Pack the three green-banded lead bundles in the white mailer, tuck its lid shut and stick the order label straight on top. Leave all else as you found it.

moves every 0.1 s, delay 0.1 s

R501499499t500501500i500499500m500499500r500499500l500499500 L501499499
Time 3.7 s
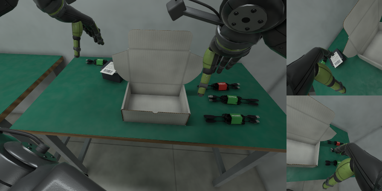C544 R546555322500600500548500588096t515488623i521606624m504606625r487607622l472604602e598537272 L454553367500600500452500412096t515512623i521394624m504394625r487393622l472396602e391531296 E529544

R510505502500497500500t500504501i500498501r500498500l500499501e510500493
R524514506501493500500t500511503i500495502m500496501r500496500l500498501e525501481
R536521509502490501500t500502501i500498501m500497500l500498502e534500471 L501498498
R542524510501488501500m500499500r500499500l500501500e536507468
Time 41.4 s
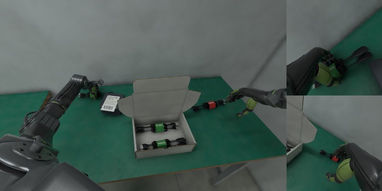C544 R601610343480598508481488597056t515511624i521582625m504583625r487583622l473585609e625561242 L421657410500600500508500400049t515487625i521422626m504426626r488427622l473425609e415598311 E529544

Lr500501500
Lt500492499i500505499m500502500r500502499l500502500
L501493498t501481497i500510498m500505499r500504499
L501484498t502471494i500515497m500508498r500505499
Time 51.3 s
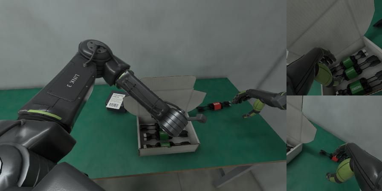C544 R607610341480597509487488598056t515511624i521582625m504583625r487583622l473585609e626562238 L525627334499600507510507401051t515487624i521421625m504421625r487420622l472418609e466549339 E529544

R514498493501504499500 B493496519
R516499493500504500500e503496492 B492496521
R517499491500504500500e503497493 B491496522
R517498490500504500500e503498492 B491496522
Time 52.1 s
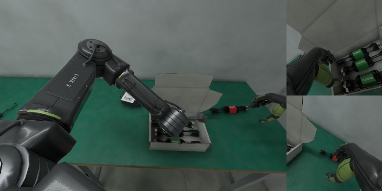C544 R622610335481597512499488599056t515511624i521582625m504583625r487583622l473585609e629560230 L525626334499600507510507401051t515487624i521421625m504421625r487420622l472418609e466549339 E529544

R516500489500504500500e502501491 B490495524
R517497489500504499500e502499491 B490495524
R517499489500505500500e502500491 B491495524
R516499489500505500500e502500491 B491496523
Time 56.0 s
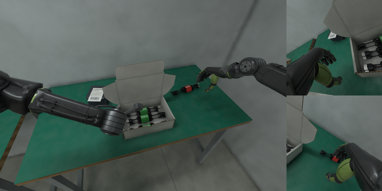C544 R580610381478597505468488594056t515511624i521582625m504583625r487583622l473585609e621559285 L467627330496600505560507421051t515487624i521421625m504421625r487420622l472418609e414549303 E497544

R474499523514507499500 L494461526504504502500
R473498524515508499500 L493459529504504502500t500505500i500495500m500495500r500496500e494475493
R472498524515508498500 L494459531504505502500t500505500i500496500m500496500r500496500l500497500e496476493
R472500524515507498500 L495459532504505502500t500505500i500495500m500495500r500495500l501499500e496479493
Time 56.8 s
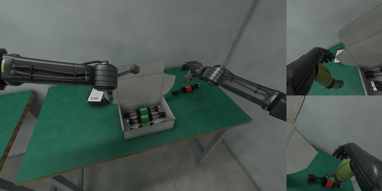C544 R559610403487587547486451586056t515511624i521582625m504583625r487583622l473585609e609571295 L464595356492598517549518415074t515497624i521409625m504409625r487408622l473408608e411532298 E497544

R487500513508505498500 L521474535505507502500t500505500i500495500m500495500r500495500l500496498
R496499503 L530479533505508502500t500505500i500495500m500494500r500495500l500496498e529495511
R501498499501501500500 L539484527505509502500t500505500i500495500m500495500r500495500l500496498e534497512
L545488523505509502500t500505499i500496500m500494500r500494500l499494497e537500512
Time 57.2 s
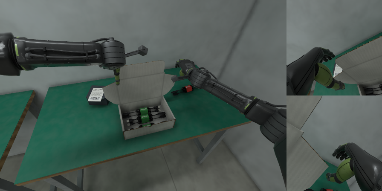C544 R554610410494581558491441581056t515511624i521582625m504583625r487583622l473585609e601579298 L473584372492597524539525412087t515504624i521402625m504402625r487402622l473403606e420529301 E497544

L547492519504510502500t500504499i500496499e539504512
L546496518504510502500t500505499i500496499m500495500r500495500l500495497e539507511
L540502519504508502500l500496498e536511509
L530508520503506501500e532514508
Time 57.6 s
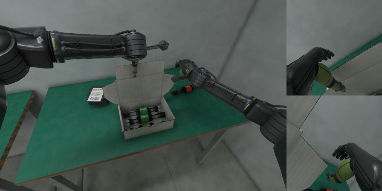C544 R554610410494581558492441581056t515511624i521582625m504583625r487583622l473585609e600580298 L492580382492595530525531408096t515510624i521396625m504396625r487395622l472399604e435529306 E497544

L515518517502504500500e520516506
L502525512
R498498498 L496527507
L496522504
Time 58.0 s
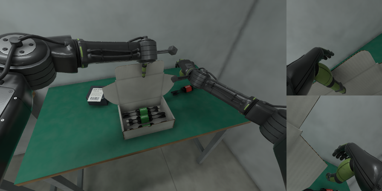C544 R554610410494581558492441581056t515511624i521582625m504583625r487583622l473585609e600580298 L500588390493594533519534408096t515512623i521394624m504394625r487393622l472396602e444535308 E497544

L498515501
L499509500
hold
hold
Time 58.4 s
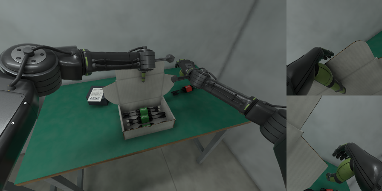C544 R554610410494581558492441581056t515511624i521582625m504583625r487583622l473585609e601580298 L500595392493594533519534408096t515512623i521394624m504394625r487393622l472396602e445540309 E497544

hold
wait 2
R498498499
R497498499 L498499498
R497498499
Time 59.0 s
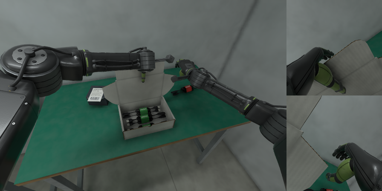C544 R554610410494581558492441581056t515511624i521582625m504583625r487583622l473585609e600580298 L500595392493594533520534408096t515512623i521394624m504394625r487393622l472396602e445540309 E497544

R498498499
hold
hold
L500499495501500500500
L501500492502500500500
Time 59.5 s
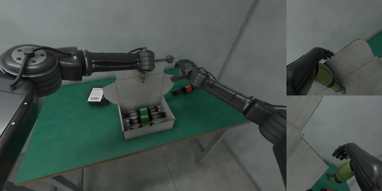C544 R553610410494581558492441581056t515511624i521582625m504583625r487583622l473585609e600580299 L499595392493594533520534408096t515512623i521394624m504394625r487393622l472396602e444540309 E497544

L501501488503500501500
L502502485503500501500
L503504483503500501500
L503505483504500501500e502499500
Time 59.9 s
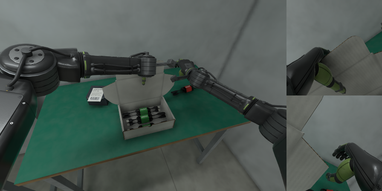C544 R553610410494581558492441581056t515511624i521582625m504583625r487583622l473585609e600580299 L501596387492593537519538409096t515512623i521394624m504394625r487393622l472396602e443540309 E497544

L503509482507500501500e505502501
L504514481510500502500
L503521485513500503500e506521503
L501528491516500503500e506533504
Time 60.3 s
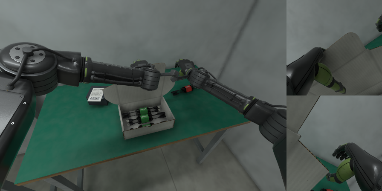C544 R553609410494581558492441580056t515511624i521582625m504583625r487583622l473585609e600580299 L502597381490588547518548414096t515512623i521394624m504394625r487393622l472395602e444540310 E497544

L500532497516500502500e506540504
Re499500500 L498530504517500502500e506543502
L497518506519500502500e505539500
L498513503519500502500e506538498
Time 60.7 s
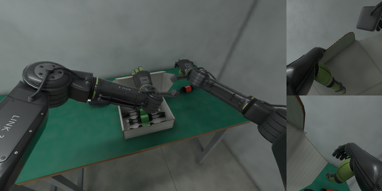C544 R553610411494581558492441581056t515511624i521582625m504583625r487583622l473585609e599580300 L503605380485573566514568428096t515512623i521394624m504394625r487393622l472395602e446553311 E497544

L498510503519500503500e509535497
L497511506519500503500e510535495
L497509508517501503500e508533494
L497505508515501503500i500503501e507528494
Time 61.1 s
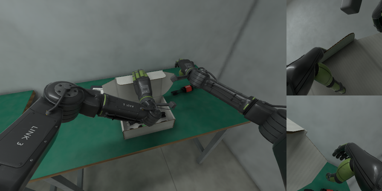C544 R553609410494581558492441581056t515511624i521582625m504583625r487583622l473585609e600580299 L502608383482552584511586449096t515512623i521392623m504394625r487393622l472395602e449567310 E497544

L497504505509500501500e504518495
L498502501i500503501
hold
Li500503501
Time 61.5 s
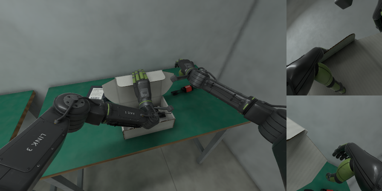C544 R553610410494581558492441581056t515511624i521582625m504583625r487583622l473585609e600580299 L502609385480540590508592461096t515512623i521393624m504394625r487393622l472395602e451574308 E497544

hold
hold
L499500498497500499500
L499497496493500499500e492498501
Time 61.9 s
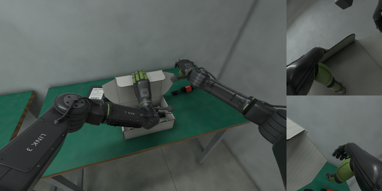C544 R553610410494581558492441581056t515511624i521582625m504583625r487583622l473585609e600580299 L502609385481540590509592461096t515512623i521394624m504394625r487393622l472395602e451574308 E497544

L500493493488500498500e485497501
L500491491484500496500
L500487493482500496500
L499483496482500496500t500499500i500499500l500501501
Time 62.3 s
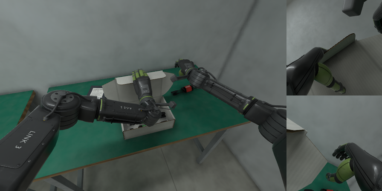C544 R553610410494581558492441581056t515511624i521582625m504583625r487583622l473585609e600580299 L502607382483557580512582444096t515512623i521396625m504394625r487393622l472395602e445572309 E497544

L499478498484500496500
L498473497487501497500t500497501i500501501m500503500r500503500l500503502e489479502
L495466492492501498500e489475502
L491463486497500499500t500495501i500504501m500505500r500504500l500503501
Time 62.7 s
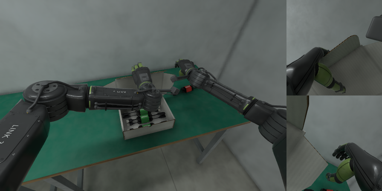C544 R553610410494581558492441581056t515511624i521582625m504583625r487583622l473585609e600580299 L502598380486574565515567427096t515511623i521396625m504396625r487395622l472398604e440564309 E497544

L478474480499499500500t500494501m500499500r500504500l500502501
L464487476499498500500t500488502i500506501m500501500r500506500l500503501
L454497475499498500500t500497501i500502501m500501500e459495490
L452503477499498500500t500491501i500505501m500505500r500504500l500503502e458497487
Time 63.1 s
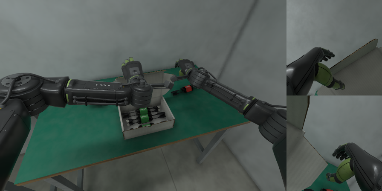C544 R553610410494581558492441581056t515511624i521582625m504583625r487583622l473585609e600580299 L491589372486576564517565426087t515502625i521401626m504397625r487401622l472401605e429557308 E497544

L450506481498497500500t500500499i500503499r500503500l500502502e458500484
L450508485498496500500i500507499m500510500r500504500l500505502e458503481
L449509491498496500500t500501499i500500499m500505500r500504500l500503501e461503479
L449512497498496500500t500498500i500503500m500505500r500504500l500504502e462503477
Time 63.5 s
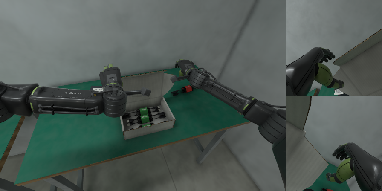C544 R554610410494581558492441581056t515511624i521582625m504583625r487583622l473585609e600580299 L471592364483577561520564425079t515500625i521407626m504405625r487406622l472407608e411557301 E497544

L451516502498496500500t500496500i500504500m500505500r500504500e466504477
L454518506498496499500t500496500i500504500r500504500l500503501e473504479
L459522516498495499500i500504500m500505500r500504500e484507486
L465524525498494499500t500497500i500504500m500505500r500505500l500505500e494509494
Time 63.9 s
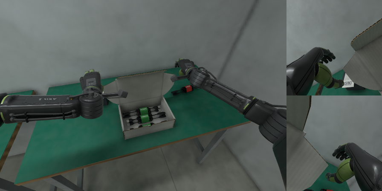C544 R554609410494581558492441580056t515511624i521582625m504583625r487583622l473585609e601580299 L450599366480579558525561425070t515496625i521410626m504411625r487410622l472411609e397558292 E497544

L473524530498493499500t500497500i500504500m500505500r500505500e505511503
L481521530499493499500t500497500i500504500m500505500r500505500e511511508
L491512519500496499500t500497500i500504500m500503500r500503500e509505507
Lt500496500
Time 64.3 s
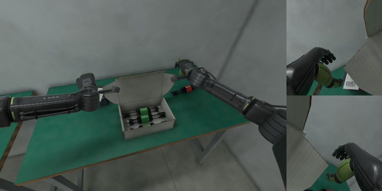C544 R554610410494581558492441581056t515511624i521582625m504583625r487583622l473585609e600580299 L439610379476581554533559426062t515493625i521415626m504417625r487416622l472415609e397562291 E497544

Lt500499500i500501500
Lt500490499i500505499m500503499
Lt500497500i500502500m500501500
Lt500489499i500506500m500503500
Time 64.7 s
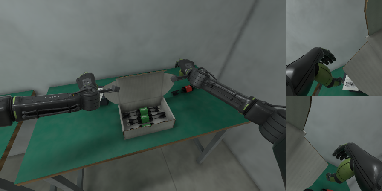C544 R554609410494581558492441580056t515511624i521582625m504583625r487583622l473585609e600580299 L439610379476581554533559426052t515486624i521420625m504419625r487417622l472415609e397562292 E497544

L501500500t500504500i500497500m500498500
L502500500
hold
hold
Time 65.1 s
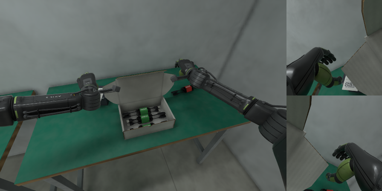C544 R553610410494581558492441581056t515511624i521582625m504583625r487583622l473585609e600580299 L439610379476581554533559426055t515488624i521418625m504418625r487417622l472415609e398562292 E497544

hold
R496499498 L503499500
R492498497 L507499502
R488498496 L512499503
R486498494e495499504 L514499503
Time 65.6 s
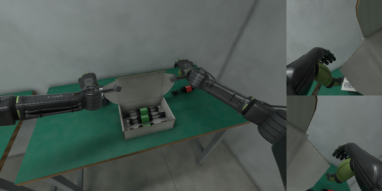C544 R552609410494581558492441581056t515511624i521582625m504583625r487583622l473585609e600580299 L441610380476581554533559426057t515489624i521417625m504417625r487417622l472415609e399562293 E497544

R486499492 L514498500
R489498491 L512498497
R493499490 L511499494
R493498489 L510499493
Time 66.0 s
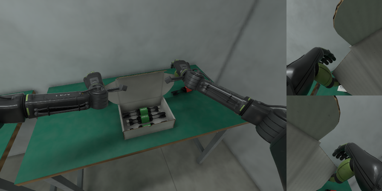C544 R547609407494581558492441581056t514511624i521582625m504583625r487583622l473585609e599580299 L447610380476581554533559426057t515489624i521417625m504417625r487417622l472415609e403563296 E497544

R493499488 L511499492
R492499486500499501500t506499500 L512499491500501499500
R492500485498498502500t508499500 L514499489499502497500t507501500
R493500483497497504500t509499501 L514499488499503495500t508501501e500499500
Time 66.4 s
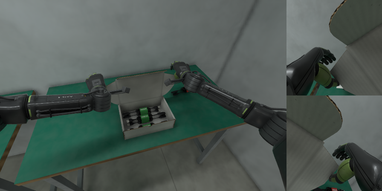C544 R546609403494581558491441580055t509512624i521582625m504583625r487583622l473585609e601581298 L450610378477581554532559426056t510488624i521417625m504417625r487417622l472415609e404564296 E497544

R491500481496495506500t511499501 L515500487499505493500t512501501e497499498
R490501480494493507500t513498501 L516500486499507491500t515501501e495501496
R489502482492491508500t515498501 L517501488498509489500t517501501e490500493
R489502485491489509500t514498501 L515502490497510487500t514501500
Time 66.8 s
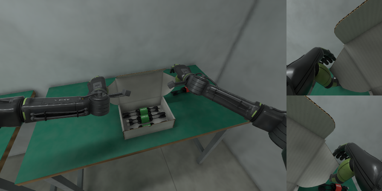C544 R544610396485584553489446583055t510512624i521582625m504583625r487583622l473585609e606580295 L455611373487584553532554422056t510488624i521417625m504417625r487417622l472415609e401564295 E497544

R490502487490488510500t510499500 L513502493496511487500t509501500
R490501489490488509500 L512502495495512487500
R491500492491489508500t503501500 L511501497496512489500t502500500
R491499494492489507500t501501500 L509500498497511491500
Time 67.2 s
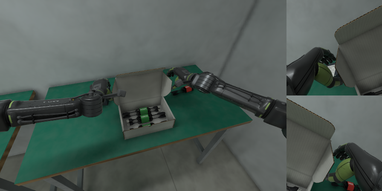C544 R539612390466587536480456588058t521510625i521582625m504583625r487583622l473585609e610572294 L462612369511587548527544414058t521490624i521417625m504417625r487417622l472415609e395564290 E497544

R494498496494490505500t500502500 L508499499497510492500t499500500
R496498498495493503500t499502500 L506499500497508494500t499500500
R497498499496495503500t499502500e492486509 L505499500498507495500t499500500
R495499499496495503500t499502500 L505499500498506496500t499499500
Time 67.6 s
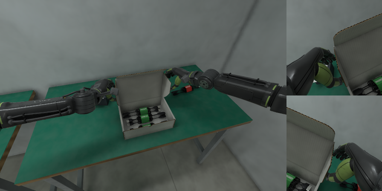C544 R536612388455587522470463588057t519510625i521582625m504583625r487583622l473585609e609561298 L466613369528587541519537409057t518489624i521417625m504417625r487417622l472415609e392563287 E497544

R494499498496495502500 L504499500498506496500t500499501
R493501496495492503500t501502500 L505500501497508495500
R491501497493488504500 L507501502496511493500
R489502497491486504500t502501500 L509502502495514493500e501487503
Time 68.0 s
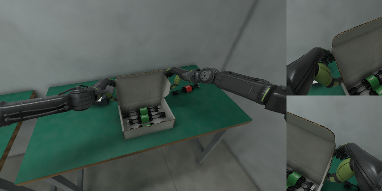C544 R534612388451586512463467587056t515511624i521582625m504583625r487583622l473585609e606565299 L468613370538586535511533406057t515489625i521417625m504417625r487417622l472415609e391563286 E497544

R488502497491485503500 L510502502494516492500
R490502495492485503500 L509502500493515493500
R492503492493487502500e478503511 L509503498495512495500t501498499i500503500m500501500r500506500l500506500
R495504488496491501500 L509503493498509497500t501492499i500506500m500502500r500500499l501500500
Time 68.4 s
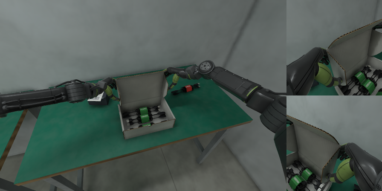C544 R530613386446583489446475580056t515511624i521582625m504583625r487583622l473585609e598572303 L473614370553583517493524403057t515489625i521417625m504417625r487417622l472415609e393555288 E497544

R499505485501495500500 L508505487502505500500t501485498i500508500m500504500r500499500l500499500
R503508482505498499500t503501500 L507507482505502503500t501501500i500498500m500499500
R504510481508500499500 L506510481506500505500t501504500i501496500l500499500
R503511482509501499500 L506511483506500505500t502508500
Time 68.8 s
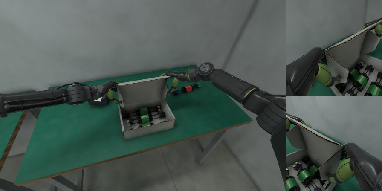C544 R529616380447583484438475575056t515511624i521582625m504583625r487583622l473585609e599574302 L476617365554583513484526405048t514483624i521420625m504420625r487417622l472416609e392557287 E497544

R503513484508501499500 L506513484507500505500t502505500
R502514485508500499500 L505515486507499505500t503503500
R502516486508500499500 L504517487507499506500
R502515488507500499500 L504515488506499505500i500503500
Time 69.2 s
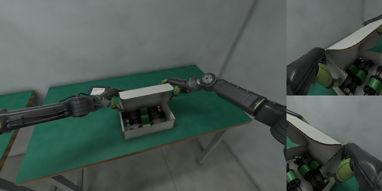C544 R530622374448586495438467571056t516512624i521583625m504583625r487583622l473585609e606578295 L478622360548585521482533407060t514491624i521414625m504417625r487417622l473415609e390568283 E497544

R501512491506500499500 L503511491504500504500t502499501i500504501
R500507494504500499500t502500500i500497500 L502507494503500502500i499505501
L501504497t502497501i499506501
R500501498i500496500
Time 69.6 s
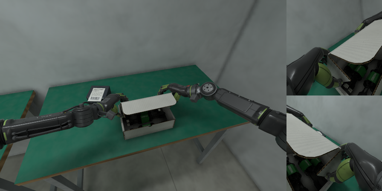C544 R531627371450586503438461568057t515511624i521585625m504583625r487583622l473585609e609581291 L479627357542586528480539410062t515493625i521415626m504417625r487417622l473415609e390575282 E497544

Lt502496500i500507500
Rt501500500i500495500
Rt501501501 Lt502495499i500507499
Lt502495499
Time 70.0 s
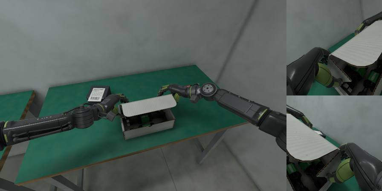C544 R531627371450586503438461568058t515511624i521584625m504583625r487583622l473585609e609581291 L479627357543586528480539410060t515491625i521416626m504417625r487417622l473415609e390576281 E497544

Ri500495500
Rt501501500i499496500r500497500l500497500 Lt502496500i500507499
R499499499t501507499i499495500m500498500r500495500l500494500 Lt502496500
Rt501515499i499492500m500496500r500495500 Lt502497500i499505499m500499500r500499500l500499500
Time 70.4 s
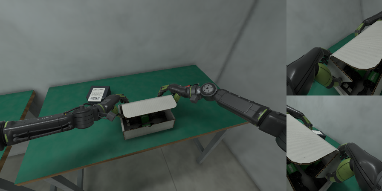C544 R531627371450586503438461568058t515510625i521583625m504583625r487583622l473584609e609581291 L479628357542586528480539410058t515489624i521417625m504417625r487417622l473415609e390576281 E497544

Rt502520497i500489499m500495499 L496498497i499505500
Rt501511499i500492500m500497500 L491495496500500501500t502500500i499503500m500497500r500496500
Ri500490499m500495499r500494500l500495500 L486487493500498501500t502501501i500502501l501500501
Rt501500500i500492500m500496500 L484477490501496501500t501502501i500500501
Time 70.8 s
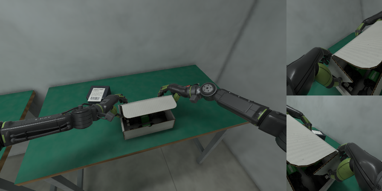C544 R531627371450586503438461568042t515523624i521581625m504579625r487578622l473579609e609581291 L477627356542586528480539410057t516489624i521418625m504416625r487416622l472414609e389575280 E497544

Rt501498500i500493500m500497500 L486464487501493501500t500502500i500497500l500498500e486479490
Rt501497500i500495500m500499500e500497502 L491453485502489501500t499503500i500495500l500497499e490477494
Rt501497500 L499451484502487502500t498502500
Ri500496499 L506455485502487502500m500499500l500499500
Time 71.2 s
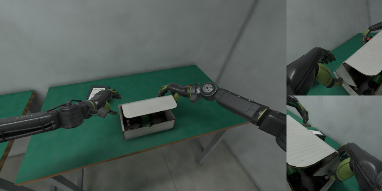C544 R531627371450586503438461568044t514519624i521580626m504577625r488572622l473575609e609581292 L471613351538586534489540409061t516491625i521416625m504414625r487413622l473412609e384567276 E497544

Rt502498501m500500501 L517464489501489503500
Ri499497500 L528473492501489503500
L541482495501490503500e545497546
Rm500500499 L551490498501491502500e558500549
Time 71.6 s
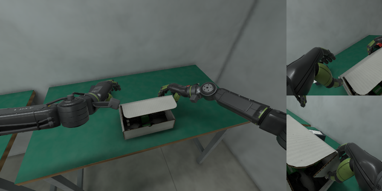C544 R531627371450586503438461568048t514516624i521580625m504578626r488572622l473575609e609580292 L477597347528587541504542409064t515493625i521414626m504413625r487413622l473411609e390563285 E497544

Ri500497500 L554497500501491502500e565502545
L552500500500492502500
Rt501500500m500499500 L543505500500495502500
Ri500498500 L531512500501497501500
